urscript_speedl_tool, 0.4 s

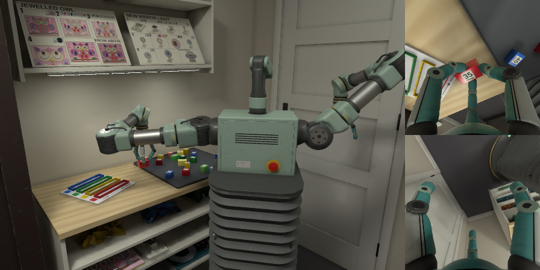R 622 346 1301, 0 100 0, -98 0 19, 142, tips 0 -82 147, 71 41 147, -71 41 147. L -295 483 1367, 1 100 1, 83 -1 56, 29, tips 0 22 145, 20 -11 146, -19 -11 146. Base. Camera 584, 0 25 97, 100 1 0

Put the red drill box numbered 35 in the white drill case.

speedl(in_tool([0.000, 0.000, 0.000, 0.00, 0.00, 0.00]), a=5) # right
rq_move(0) # right
set_thumb([0.000, 0.000, 0.000]) # right
set_index([0.000, 0.000, 0.000]) # right
set_middle([0.000, 0.000, 0.000]) # right
speedl(in_tool([0.003, -0.263, 0.023, 0.00, 0.00, -0.63]), a=5) # left
rq_move(230) # left
set_thumb([0.000, 0.000, 0.000]) # left
set_index([0.000, 0.000, 0.000]) # left
set_middle([0.000, 0.000, 0.000]) # left
set_base([0.000, 0.000, 0.000])
